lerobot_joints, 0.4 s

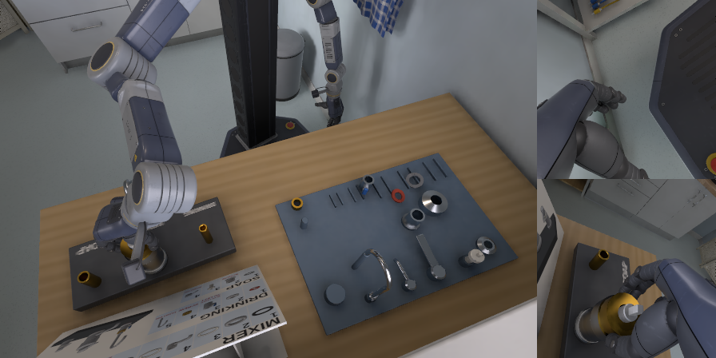R joints 64 70 -69 57 26 -110 108, 422 -616 944, 0 0 -100, -62 -78 0, 49, tips 16 15 124, 24 79 126, 7 79 126, -10 42 60, -21 40 55. L joints -12 -19 14 38 23 -12 -23, 82 239 436, -49 0 -87, -87 0 49, 96, tips 15 12 123, 21 -106 124, 4 -106 125, -13 -107 122, -28 -104 102. Torso joints 604. Base. Camera 718 -515 1505, -41 29 -86, 58 82 0
{"right_j1.pos": 64.1, "right_j2.pos": 69.9, "right_j3.pos": -69.0, "right_j4.pos": 56.9, "right_j5.pos": 26.5, "right_j6.pos": -109.9, "right_j7.pos": 108.1, "right_grip.pos": 51, "right_thumb_x.pos": 15.7, "right_thumb_y.pos": 14.7, "right_thumb_z.pos": 124.2, "right_index_x.pos": 24.0, "right_index_y.pos": 78.6, "right_index_z.pos": 125.5, "right_middle_x.pos": 6.9, "right_middle_y.pos": 79.3, "right_middle_z.pos": 125.7, "right_ring_x.pos": -9.6, "right_ring_y.pos": 41.6, "right_ring_z.pos": 60.3, "right_little_x.pos": -21.1, "right_little_y.pos": 40.1, "right_little_z.pos": 54.8, "left_j1.pos": -12.3, "left_j2.pos": -19.1, "left_j3.pos": 14.3, "left_j4.pos": 37.8, "left_j5.pos": 22.8, "left_j6.pos": -12.3, "left_j7.pos": -22.9, "left_grip.pos": 100, "left_thumb_x.pos": 15.0, "left_thumb_y.pos": 12.0, "left_thumb_z.pos": 123.1, "left_index_x.pos": 21.1, "left_index_y.pos": -105.7, "left_index_z.pos": 124.2, "left_middle_x.pos": 4.0, "left_middle_y.pos": -106.2, "left_middle_z.pos": 125.3, "left_ring_x.pos": -12.6, "left_ring_y.pos": -106.9, "left_ring_z.pos": 121.5, "left_little_x.pos": -28.2, "left_little_y.pos": -104.4, "left_little_z.pos": 102.2, "t1.pos": 604.1, "forward.pos": 0.0, "left.pos": 0.0, "turn_left.pos": 0.0}

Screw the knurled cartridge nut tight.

{"right_j1.pos": 64.6, "right_j2.pos": 69.8, "right_j3.pos": -69.2, "right_j4.pos": 57.7, "right_j5.pos": 26.4, "right_j6.pos": -109.7, "right_j7.pos": 107.4, "right_grip.pos": 52, "right_thumb_x.pos": 15.5, "right_thumb_y.pos": 13.7, "right_thumb_z.pos": 124.5, "right_index_x.pos": 24.0, "right_index_y.pos": 79.6, "right_index_z.pos": 125.6, "right_middle_x.pos": 6.9, "right_middle_y.pos": 80.3, "right_middle_z.pos": 125.8, "right_ring_x.pos": -9.6, "right_ring_y.pos": 41.8, "right_ring_z.pos": 60.5, "right_little_x.pos": -21.3, "right_little_y.pos": 40.0, "right_little_z.pos": 54.6, "left_j1.pos": -12.4, "left_j2.pos": -19.1, "left_j3.pos": 14.3, "left_j4.pos": 37.8, "left_j5.pos": 22.8, "left_j6.pos": -12.3, "left_j7.pos": -22.9, "left_grip.pos": 100, "left_thumb_x.pos": 15.0, "left_thumb_y.pos": 12.0, "left_thumb_z.pos": 123.1, "left_index_x.pos": 21.1, "left_index_y.pos": -105.7, "left_index_z.pos": 124.2, "left_middle_x.pos": 4.0, "left_middle_y.pos": -106.2, "left_middle_z.pos": 125.3, "left_ring_x.pos": -12.6, "left_ring_y.pos": -106.9, "left_ring_z.pos": 121.5, "left_little_x.pos": -28.2, "left_little_y.pos": -104.4, "left_little_z.pos": 102.2, "t1.pos": 604.2, "forward.pos": 0.0, "left.pos": 0.0, "turn_left.pos": 0.0}
